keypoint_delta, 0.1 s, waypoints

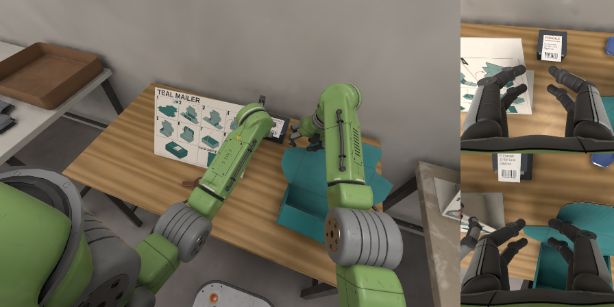R 251 580 482, -4 96 29, 96 12 -25, 36, tips 19 -26 147, 18 26 147, -18 26 147, -18 -26 147. L 102 583 556, 17 75 65, 96 3 -29, 36, tips 19 26 146, 18 -27 147, -18 -26 146, -18 26 147. Base. Camera 1587, 0 80 60, 100 0 0

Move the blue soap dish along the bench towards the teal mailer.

R501500500503500499495499502i500500500m500500500r500500500 L500500500505500499496500502t500500500i500500500m500500500r500499500 B503501501
